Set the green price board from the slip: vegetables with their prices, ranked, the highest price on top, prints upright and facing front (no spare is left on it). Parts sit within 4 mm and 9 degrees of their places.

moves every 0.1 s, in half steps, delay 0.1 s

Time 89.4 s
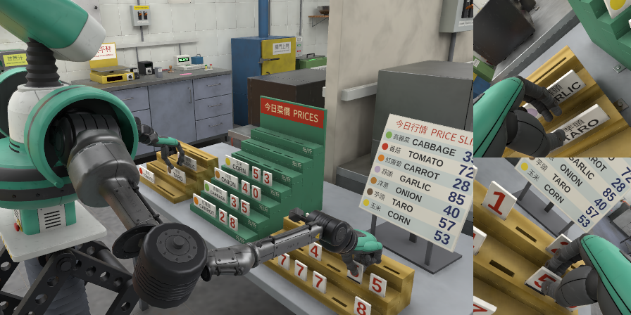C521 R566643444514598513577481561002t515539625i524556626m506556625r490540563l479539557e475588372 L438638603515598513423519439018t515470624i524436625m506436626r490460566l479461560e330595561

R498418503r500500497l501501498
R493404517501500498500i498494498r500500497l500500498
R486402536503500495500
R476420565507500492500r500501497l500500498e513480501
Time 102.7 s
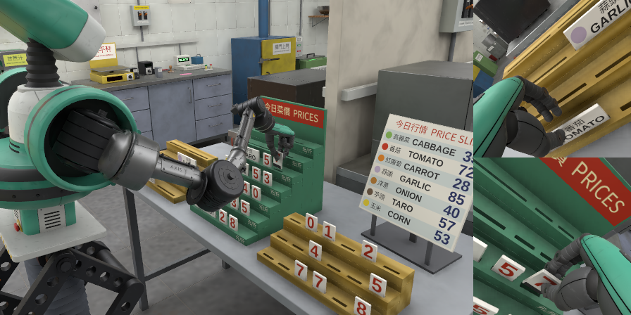C521 R532613551508599508578488562002t515537624i523553626m506553625r490542556l478541551e488593453 L404647625515598513424520438018t515469625i524437626m506437625r490460566l478461560e313588552

hold
hold
R500504500497498498500
R502508501495498497500
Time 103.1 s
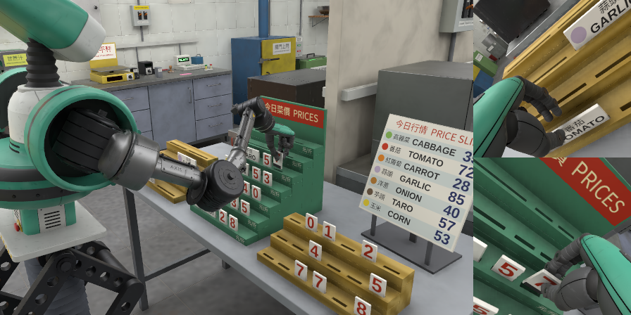C521 R532613551508599508578488562002t515537624i523553626m506553625r490542556l478541551e488593453 L404647625515598513424520438018t515469625i524437626m506437625r490460566l478461560e314588552

R502508501493500496500
R502508501493500496500
R500510500
R500510500
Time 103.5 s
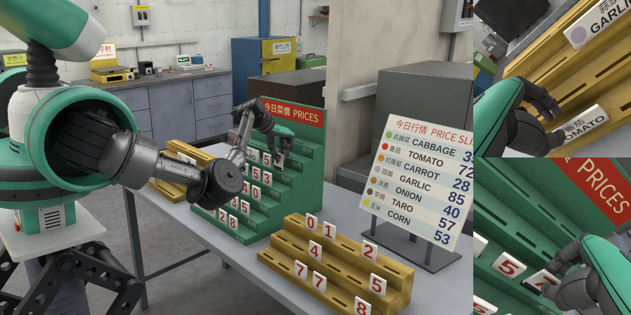C521 R532615551511599504577489563002t515537624i523553626m506553625r490542556l478541551e488593454 L404647625515598513424520438018t515469625i524437626m506437625r490460566l478461560e314588552

R500510500
R500510500
R500508500
hold
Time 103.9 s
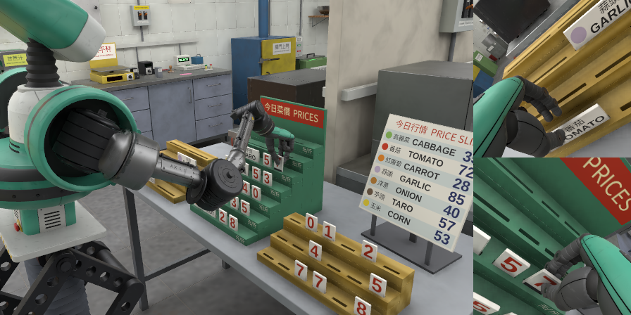C521 R532617551511599503577489563002t515537624i523553626m506553625r490542556l478541551e488593454 L404647625515598513424520438018t515469625i524437626m506437625r490460566l478461560e314588552

hold
hold
R500506500t501506498i499497499m500498499
R500512500t499500500i500499500m500499500
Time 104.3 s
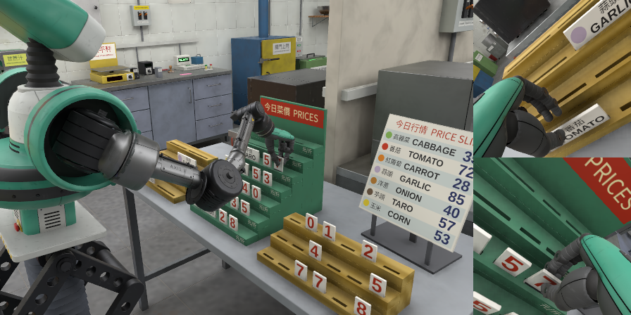C521 R532618551511599503577489563002t515537624i523553626m506553625r490542556l478541551e488594454 L404647625515598513424520438018t515469625i524437626m506437625r490460566l478461560e314588552

Rt500499500i500501500m500501500
R499504497t500499500i500502500m500502500
Rt500498500i500503500m500503500
R500498500t500497500i500503500m500503500
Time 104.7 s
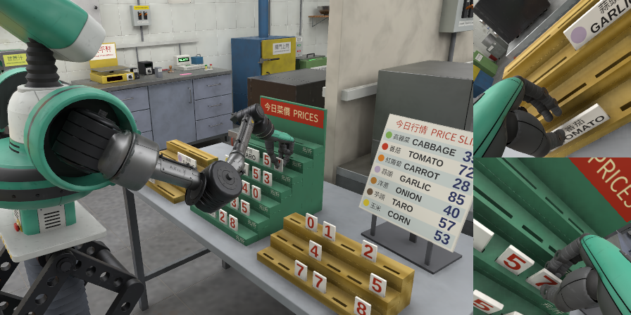C521 R532620551511599503577489563006t515535624i523555626m506555626r490542556l478541551e487594453 L404647625515598513424520438018t515469625i524437626m506437625r490460566l478461560e314588552

R500478500t500494500i500508500m500508500r500500503l500499502
R500458496t500496500r500499504l500498505
R502442473499500502500t500499500r501497504
R503444444r500499505e523492460
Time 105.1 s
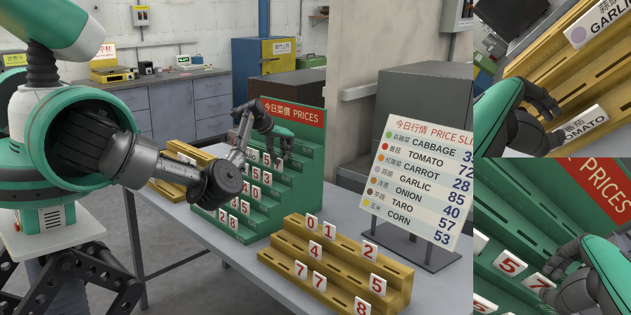C521 R532614550511599503577489563018t515530624i523563626m506563626r490541560l478540555e488593453 L404647625515598513424520438018t515469625i524437626m506437625r490460566l478461560e314588552

R504474417500500504500r500500504l501500502e524510431
R506510399500500504500r500501503
R507534393r500500502l501500502
R506538395500500504500r500500502l500500502
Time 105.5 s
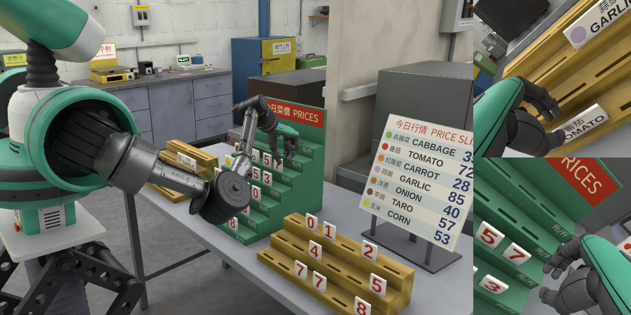C521 R533611532509600503577491563018t515531624i523563626m506564626r490541564l479539557e492595441 L404647625515598513424520438018t515469625i524437626m506437625r490460566l478461560e314589552

R505542396
R504542394l500500501
R504540394502500501500
R506540395
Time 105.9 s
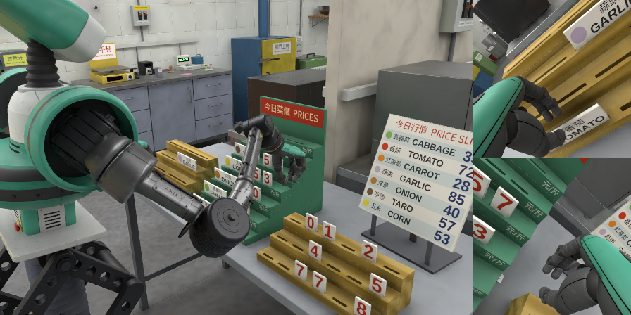C521 R534619511508600503577492563018t515531624i523563626m506564626r490540566l478539559e491601419 L404647625515598513424520438018t515469625i524437626m506437625r490460566l478461560e313588552

R506540395503500499500
R506540395504500498500
R504540394505500496500
R506540395505500496500e464442387
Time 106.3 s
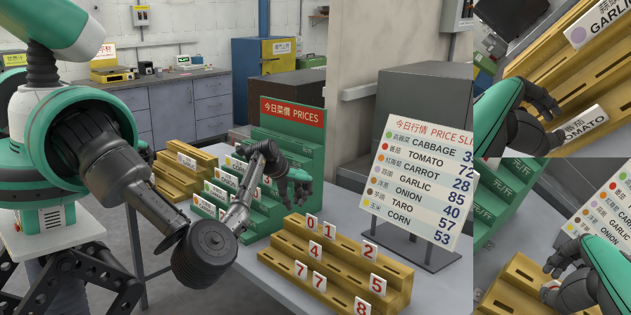C521 R536627489509599507577489563018t515531624i523563626m506564626r490541566l478539559e485599395 L404647625515598513424520438018t515469625i524437626m506437625r490460566l478461560e313588552

R505538401505500496500
R503538407505500496500
R502546413505500496500
R501556419505500496500
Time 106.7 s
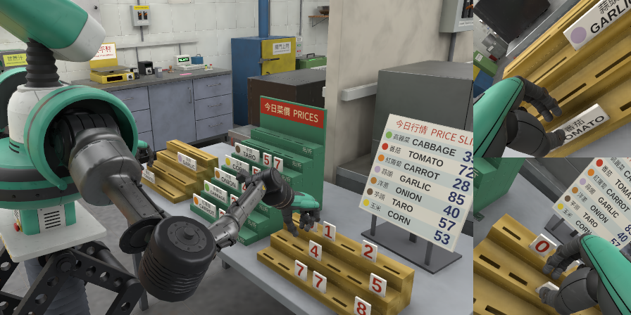C521 R537635469513599511577483562018t515531624i523563626m506564626r490541566l478539559e478586374 L404647624515598513424520438018t515469625i524437626m506437625r490460566l478461560e314588552

R500560440504500498500
R500558465
R500538484
R499518495
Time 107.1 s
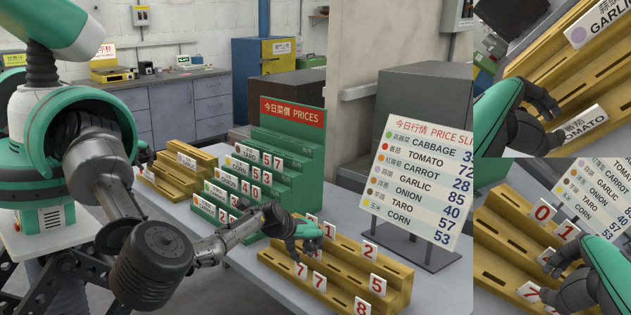C521 R537646459514598513576481562018t515531624i523563626m506564626r490541566l478539559e470583366 L404647624515598513424520438018t515469625i524437626m506437625r490460566l478461560e313588552

hold
hold
R500514500501502498500
R500528500t500503500i500495500m500497500
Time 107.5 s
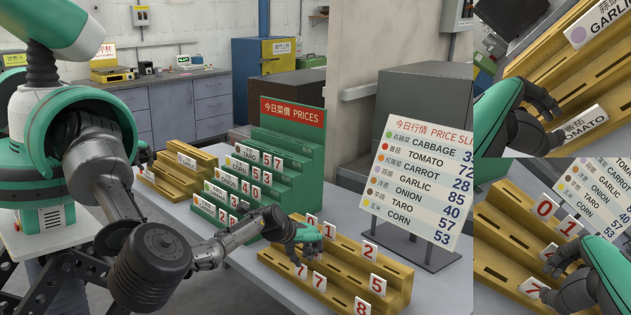C521 R537647459514598513576481562018t515531624i523563626m506564626r490540566l478539559e470584366 L404647625515598513424520438018t515469625i524437626m506437625r490460566l478461560e314588552

R500536500t500505500i500493500m500494500
R499532502t500505500i500493499
R499520502t500505500i500492499m500494500
Rt500505500i500494500m500494500
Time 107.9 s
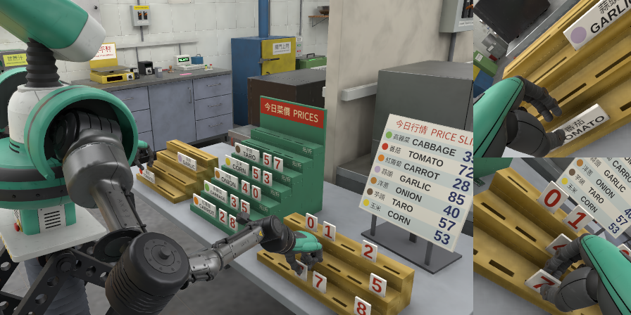C521 R537654459515598514577480561007t515535624i524556626m506558626r490541566l478539559e468589368 L404647625515598513424520438018t515469625i524437626m506437625r490460566l478461560e314588552

Rt501500500i500498500m500494500
Rt501502499i499497499m500499499
Rt501508497i499496498m500498498r500500499l501500499
R501498498t501513496i499495498m500497498r500500497l501500497
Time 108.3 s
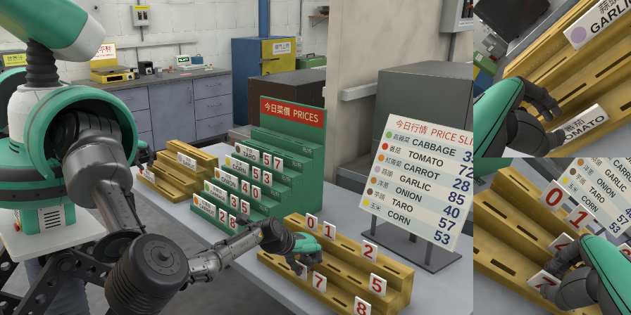C521 R537654459515598514577480561004t515535625i524553626m506554626r490541566l478539559e468590368 L404647625515598513424520438018t515469625i524437626m506437625r490460566l478461560e314588552

R500482500t501513496i499494498m500495498
R500460500r500500497l501500497
R500438500i498493497m499495497r500500497
R501420503l500500498
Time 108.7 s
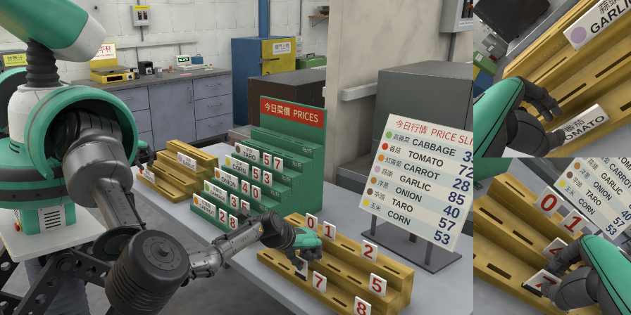C521 R537649459515598514577480561002t515537624i524553626m507555626r490540562l479539556e468588367 L404647625515598513424520438018t515469625i524437626m506437625r490460566l478461560e314588552

R499406513501500498500r500500497l500500498
R497400529502500497500
R497408554504500493500i499494498r500501497l500501498
R495424576507500492500
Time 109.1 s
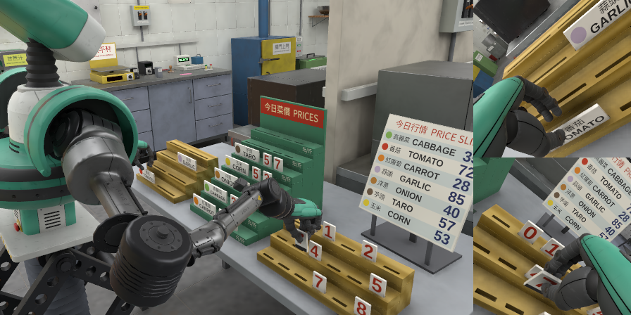C521 R537630463517597515576478561002t514537624i523553625m506554625r490540559l479539554e471581365 L404647624515598513424520438018t515469625i524437626m506437625r490460566l478461560e314588552

R498446582507500492500
R499464581507502492500r499501498l500501499e540534551
R497470584508502491500e524576565
R494466598508500491500
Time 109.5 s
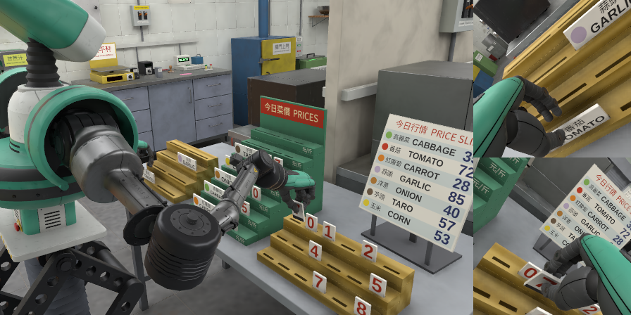C521 R536620480522596519576471559002t514537624i524553626m506554625r490542557l478541552e480581373 L404647625515598513424519438018t515469625i524437626m506437625r490460566l478461560e314588552

R494462605507498492500r500502499l500501499
R497460609506498494500
R497462609
R495462608
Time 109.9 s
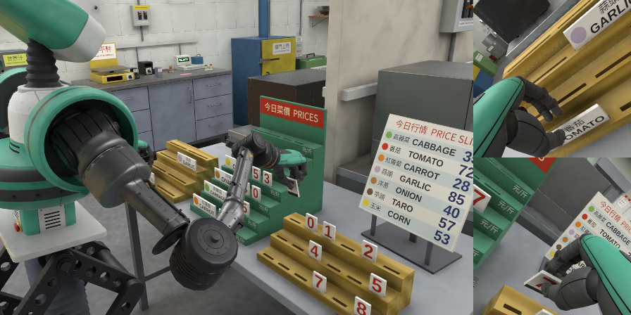C521 R536613501527594523574465558002t514537624i524553626m506554625r490543556l478542551e485597392 L404647625515598513424519438018t515469625i524437626m506437625r490460566l478461560e313589552

R496462606
R496460606499500502500
R496460606497500505500
R498460607496500507500
